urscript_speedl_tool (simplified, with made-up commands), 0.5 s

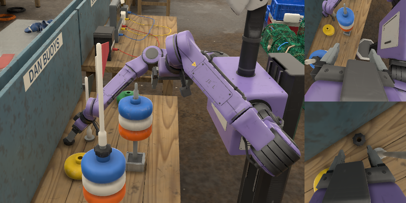R -326 946 1376, -51 83 23, 41 0 91, 70. L 74 481 988, -5 78 63, 100 0 9, 94. Base. Camera 1027, 2 48 87, 100 -3 0

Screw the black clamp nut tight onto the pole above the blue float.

right: speedl(in_tool([0.024, 0.028, 0.075, 0.00, 0.00, 0.00]), a=5)
right: rq_move(64)
left: speedl(in_tool([0.000, 0.000, 0.000, 0.00, 0.00, 0.00]), a=5)
left: rq_move(0)
set_base([0.000, 0.000, 0.000])
